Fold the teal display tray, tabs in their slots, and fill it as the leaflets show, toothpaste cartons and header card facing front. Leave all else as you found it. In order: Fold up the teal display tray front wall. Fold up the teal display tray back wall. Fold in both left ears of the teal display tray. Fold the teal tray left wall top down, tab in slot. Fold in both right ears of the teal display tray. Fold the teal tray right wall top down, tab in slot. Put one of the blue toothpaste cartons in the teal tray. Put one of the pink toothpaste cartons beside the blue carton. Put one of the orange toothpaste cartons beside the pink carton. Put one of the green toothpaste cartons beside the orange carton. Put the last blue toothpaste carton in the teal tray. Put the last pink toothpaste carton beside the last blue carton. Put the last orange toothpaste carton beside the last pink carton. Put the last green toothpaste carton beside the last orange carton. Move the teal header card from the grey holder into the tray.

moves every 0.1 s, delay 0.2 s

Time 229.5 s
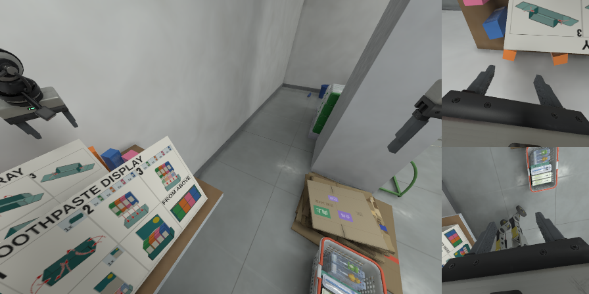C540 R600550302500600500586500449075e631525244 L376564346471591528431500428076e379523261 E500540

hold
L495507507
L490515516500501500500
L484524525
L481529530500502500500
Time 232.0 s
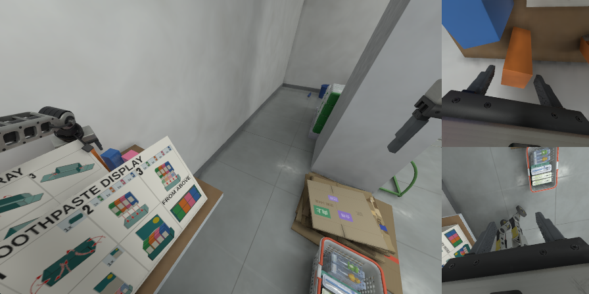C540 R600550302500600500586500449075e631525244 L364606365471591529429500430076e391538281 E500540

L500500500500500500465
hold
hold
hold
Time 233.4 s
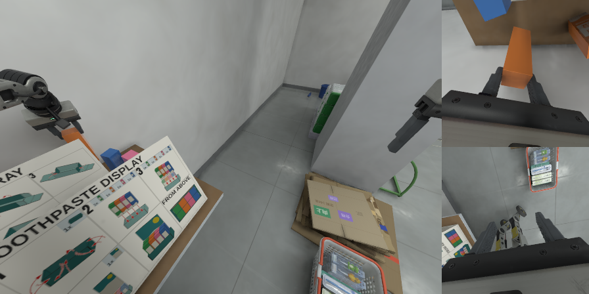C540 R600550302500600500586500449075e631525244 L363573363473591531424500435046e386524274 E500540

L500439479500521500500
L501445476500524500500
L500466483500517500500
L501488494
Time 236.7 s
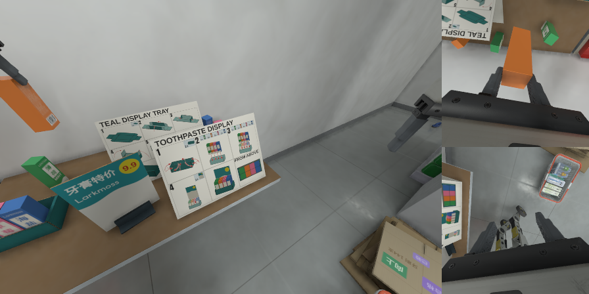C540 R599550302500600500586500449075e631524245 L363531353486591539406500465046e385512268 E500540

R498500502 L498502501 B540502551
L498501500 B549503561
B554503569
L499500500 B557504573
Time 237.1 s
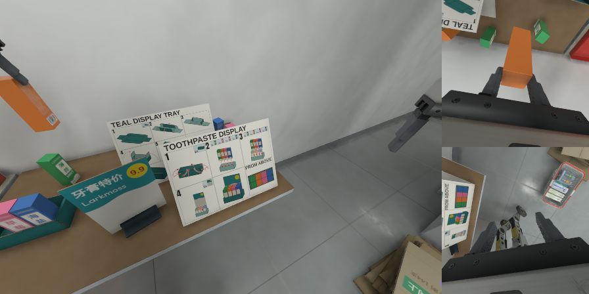C540 R599550302500600500586500449075e631525245 L363531353485591538406500465046e385512268 E500540

B558504574
R499500500 B556504571
B552503566
B544503557
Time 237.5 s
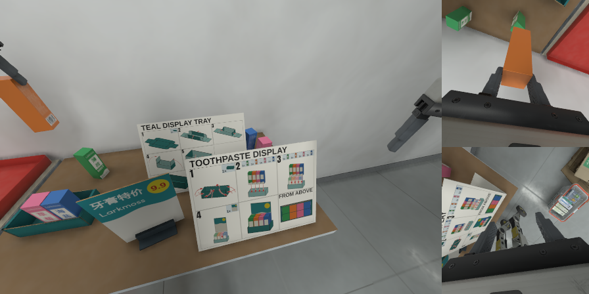C540 R599550302500600500586500449075e630524251 L363532353485591538406500465046e384512268 E500540

B535502545
R501499498 L501499499 B524501531
B512500516
R502500497 L503498500
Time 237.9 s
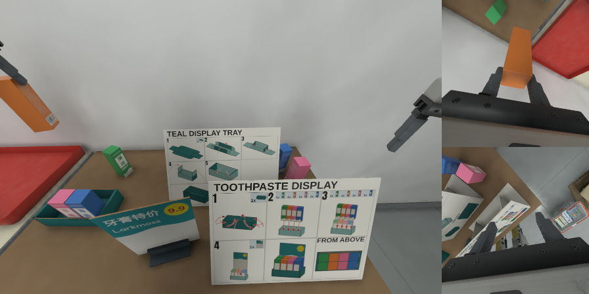C541 R599550302500600500586500449075e631524244 L363532353486591538406500465046e385512267 E500540

hold
hold
hold
hold
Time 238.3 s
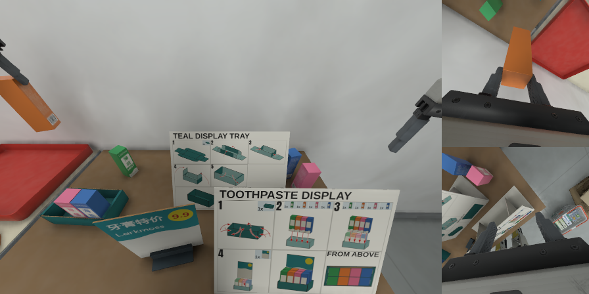C540 R600550302500600500586500449075e631525244 L363531353485591538406500465046e385512269 E500540

hold
L501500498500499500500
L503507491500492500500
L505515481500483500500
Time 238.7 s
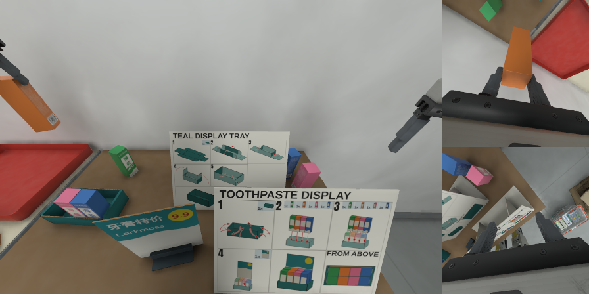C540 R600550302500600500586500449075e631525244 L363532353485591538406500465046e385512268 E500540

L507524469500473500500
L510531460500465499500
L512535456500462499500
L513535455500461499500
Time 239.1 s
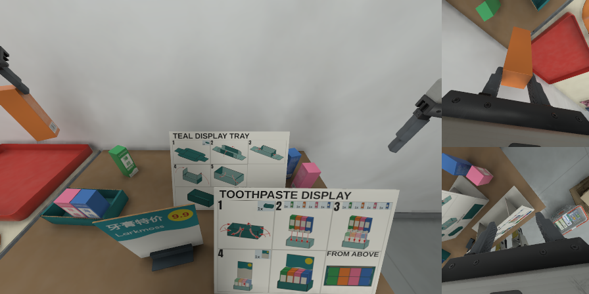C540 R600550302500600500586500449075e631525244 L365538346477591534417499444046e380516261 E500540

L513535455499460499500
L513534456499462499500
L511528464499469500500
L509520473499477500500
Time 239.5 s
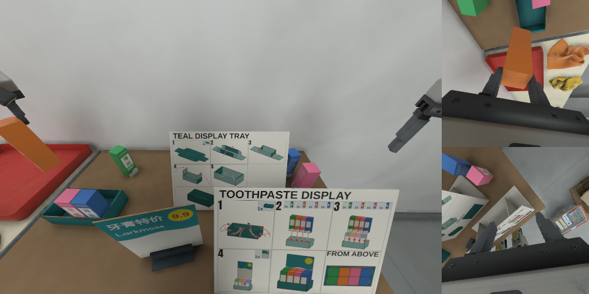C540 R600550302500600500586500449075e631525244 L371554325462591514467500406046e375525249 E500540

L505510485500487500500
hold
L500500500
hold
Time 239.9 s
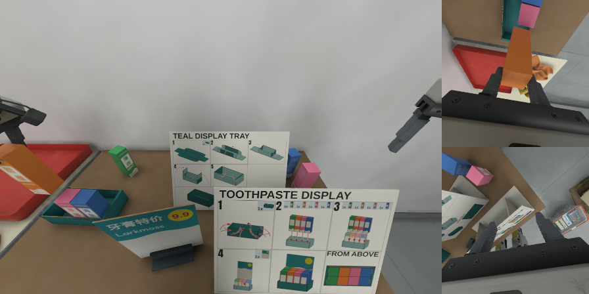C540 R600550302500600500586500449075e631525244 L374562315459591503494501400046e374527247 E500540

L499501500
L496510498500499500500
L492521497
L494529497
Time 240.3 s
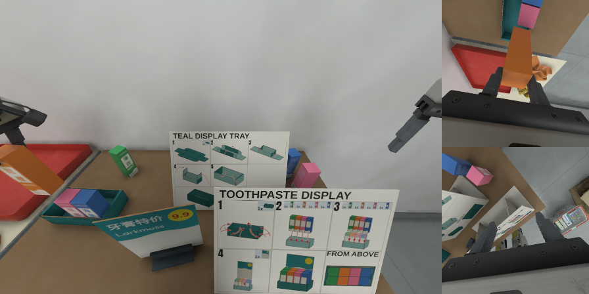C540 R600550302500600500586500449075e631525244 L374562315459591503494500400046e374527247 E500540

L498533499
L502536500
L502536500
L501535500
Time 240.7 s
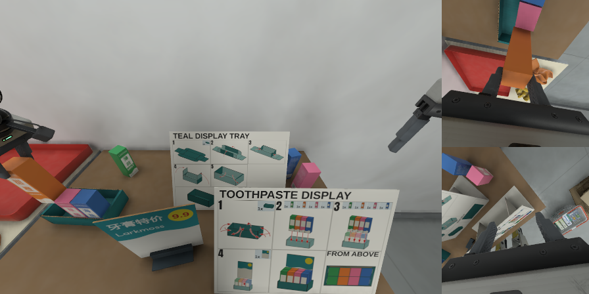C540 R600550302500600500586500449075e631525244 L372575314459591502495500400046e374530244 E500540

L501532499
L501530499
L502528498
L501528497
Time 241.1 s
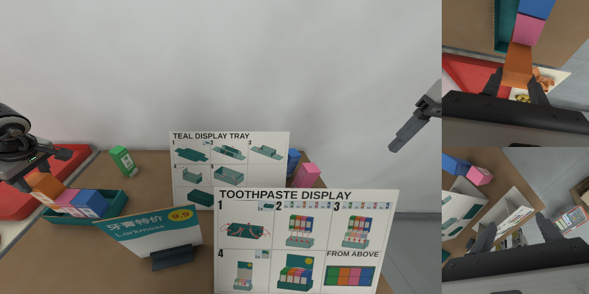C540 R600550302500600500586500449075e631525244 L373589314459591502495500400046e374532244 E500540

Re499500500 L501526497e501499504
L501519498
L501509500
L501507499
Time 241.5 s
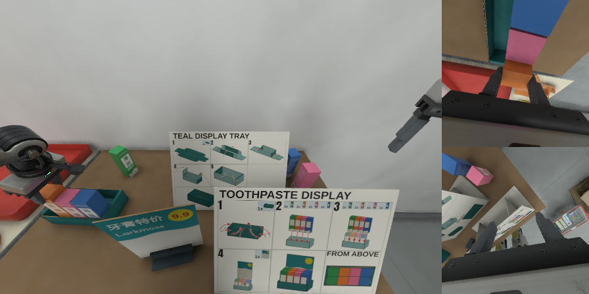C540 R600550302500600500586500449075e631525244 L373601313459591502495500400046e374532246 E500540

L500506500
hold
hold
hold
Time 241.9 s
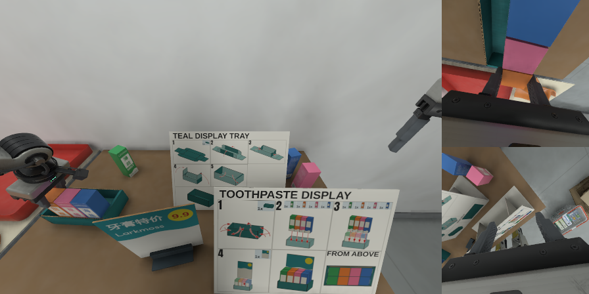C540 R600550302500600500586500449075e631524244 L373605313459591502495500400046e374532247 E500540

L500501500500499500510
L500501500500499499508
hold
L500500499500500500500
hold
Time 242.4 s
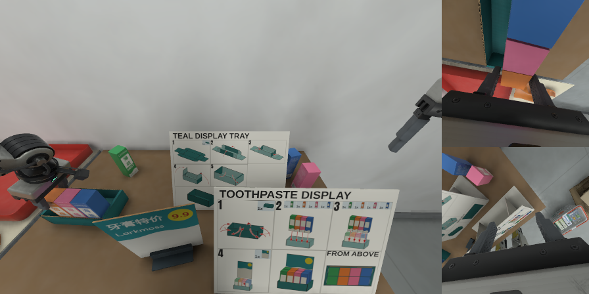C540 R600550302500600500586500449075e631524244 L373605313459591502496500400056e374532247 E500540

L500500500
hold
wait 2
L500486500
L501472501500501500500
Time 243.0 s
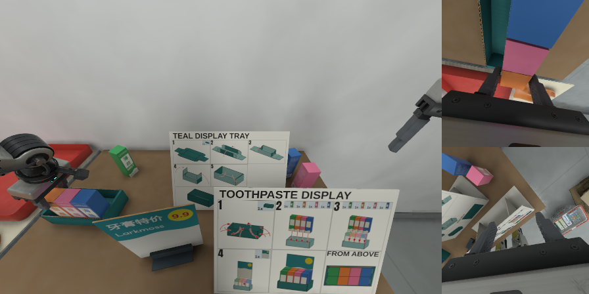C540 R600550302500600500586500449075e631524244 L373605313459591502496500400054e374532247 E500540

L505465504499503499500
L511466508498506498500
L522473518498511497500
L533481527498517496503
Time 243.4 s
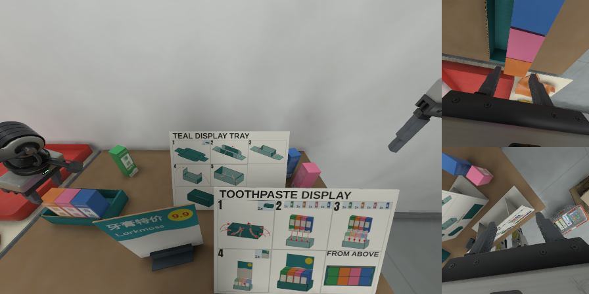C540 R600550302500600500586500449075e631525244 L374596314460592502494500400054e374531245 E500540

L543488536497523495500
L550494541497527495504
L554497542498528495500e518488542
L554497542499529495504e521488541
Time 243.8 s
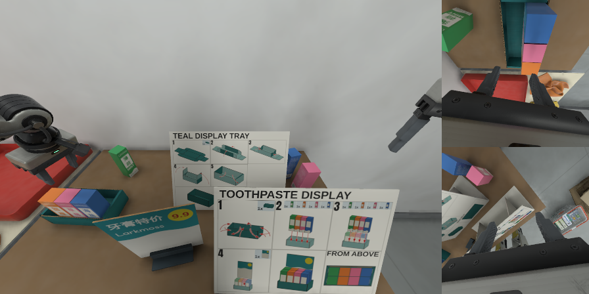C540 R600550302500600500586500449075e631524244 L390586327468594509465497406061e378527259 E500540

L554495543500529496500
L554496543501529497504
L553496543502529498500
L553496543502529498504
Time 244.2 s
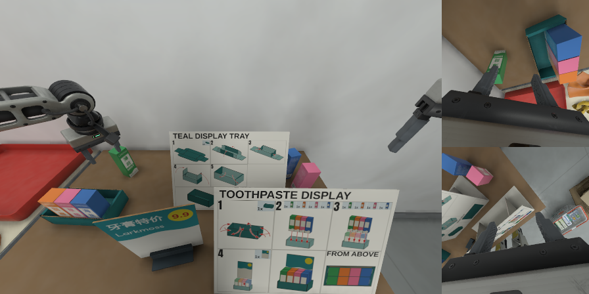C540 R600550302500600500586500449075e631525244 L413585345479596519430499429069e388523276 E500540

L553495543503529499500
L554496543504529499500
L554496543506529500500
L552496542507529501500
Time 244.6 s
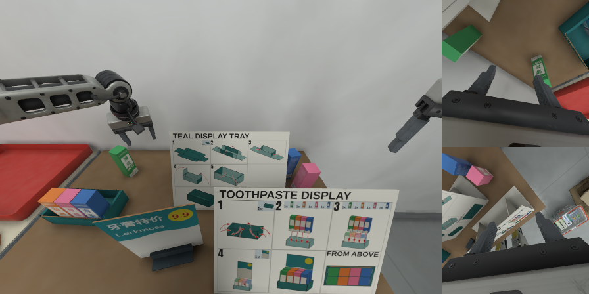C540 R600550302500600500586500449075e631525244 L436583363491596528406502465073e402524290 E500540

L549501540507527501500e540504523
L544507536507523502503e539507519
L530515525505516502500
L517521515504509501500
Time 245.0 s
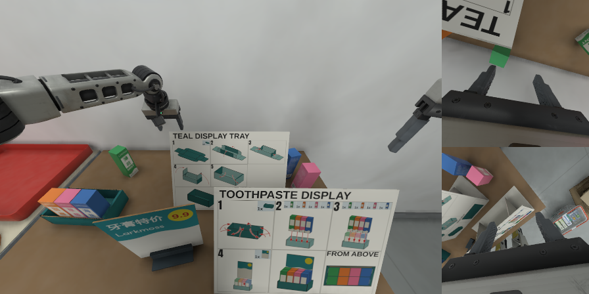C540 R600550302500600500586500449075e631525244 L458583380504593537400502506075e419526301 E500540

L506524507502504500500
L501524503
L500515501
L499506500501500500500
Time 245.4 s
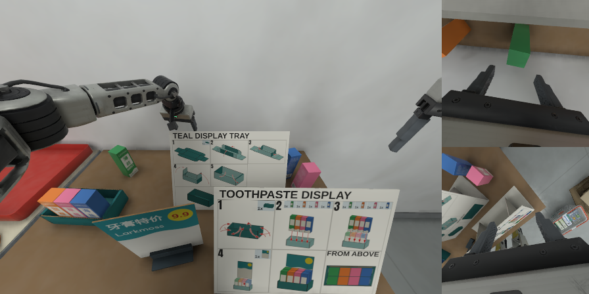C540 R600550302500600500586500449075e631524244 L465590386507592540402500518076e424530303 E500540

hold
hold
L500509502
L500518504
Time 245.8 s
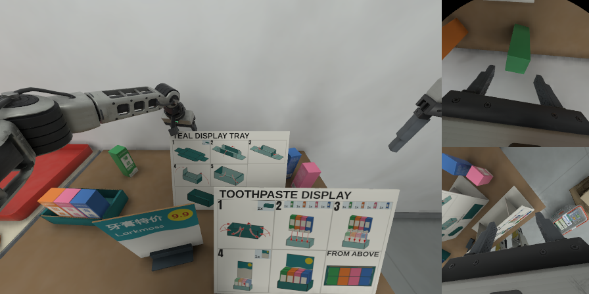C540 R600550302500600500586500449075e631524244 L465594386507591540402500518076e424532303 E500540

L501523505
L500522505500499500500
L500517504
L500510502
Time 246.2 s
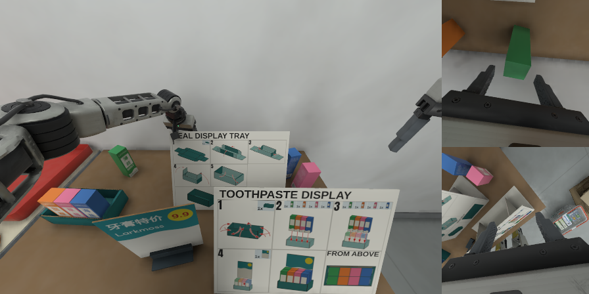C540 R600550302500600500586500449075e631524244 L465600387507591540402500518076e426536303 E500540

L501504501
hold
L500500500
L500500500500500500465
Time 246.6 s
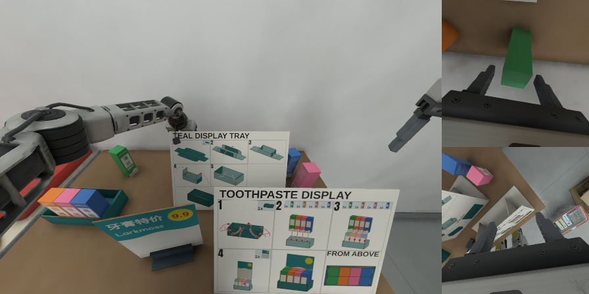C540 R600550302500600500586500449075e631524244 L465605388507591540402500517076e429539304 E500540

hold
hold
hold
hold
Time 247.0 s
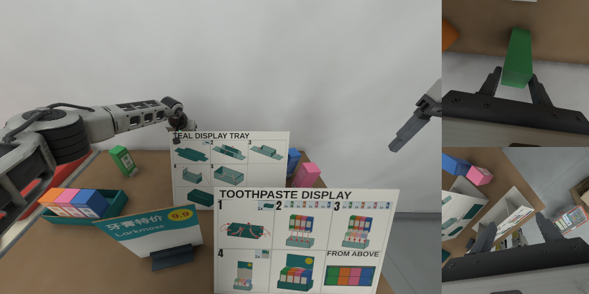C540 R600550302500600500586500449075e631524244 L465605389507591540402500517046e429539304 E500540

hold
L500487500
L499472499
L495458497500498500500
L489454493500495500500
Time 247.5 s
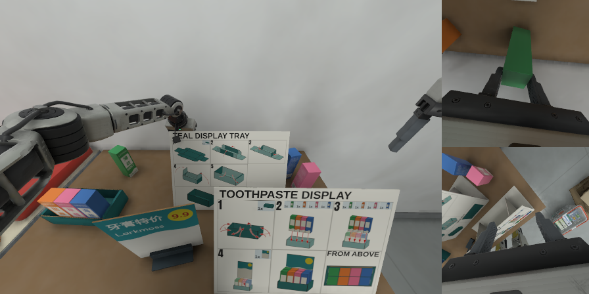C540 R600550302500600500586500449075e631524244 L465600388507591540402500517046e428536304 E500540

L477454485500490500500
L465460477500484500500
L454470470500479500500
L449478466500476500500
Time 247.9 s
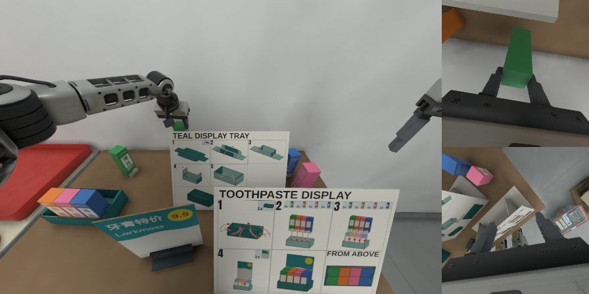C540 R600550302500600500586500449075e631524244 L456581382501591541400500503046e416525299 E500540

L445485464499475500500
L445488463499475500500
L444489462500474500500e465491467
L444489461500474500500
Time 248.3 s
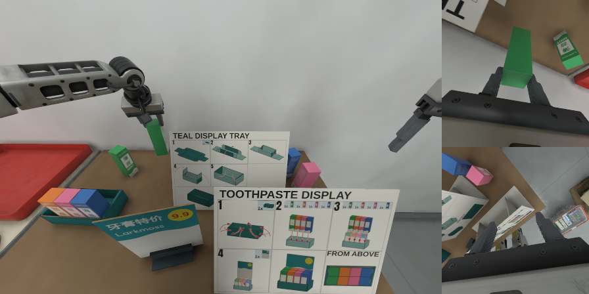C540 R600550302500600500586500449075e631524244 L434573368487591539405500468046e399520287 E500540

L444489461499474500500
L445490462499474500500
L445489462500474500500
L445489461500474500500
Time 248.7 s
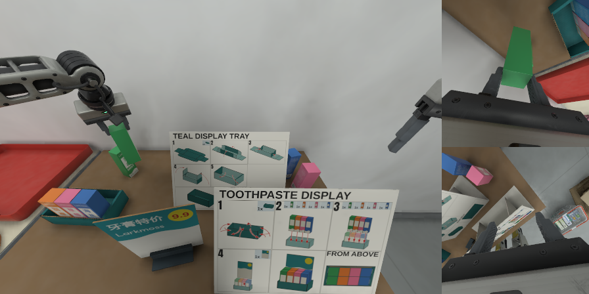C540 R600550302500600500586500449075e631525244 L413570353475591533421500439046e389519277 E500540

L445489461500474500500
L445489461499474500500
L445489461499475500500
L445490460499474500500
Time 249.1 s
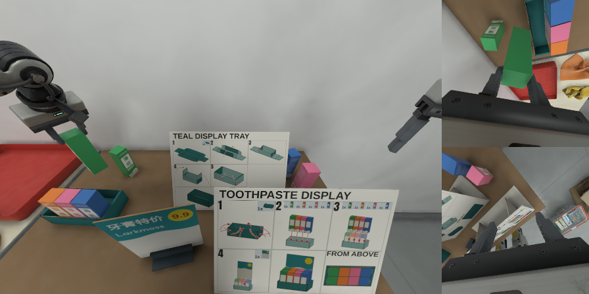C540 R600550302500600500586500449075e631525244 L387564335464591520453501412046e378522258 E500540

L446492460500474500500
L449494462500475501500
L464499473500483501500
L481502486500491500500
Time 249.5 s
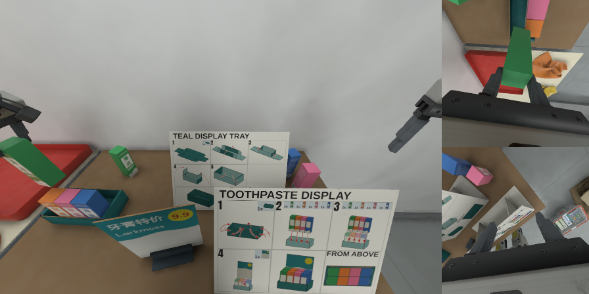C540 R600550302500600500586500449075e631525244 L367561320460591507483501401046e375526249 E500540

L493503496
L498501499499499500500
L500500500
hold
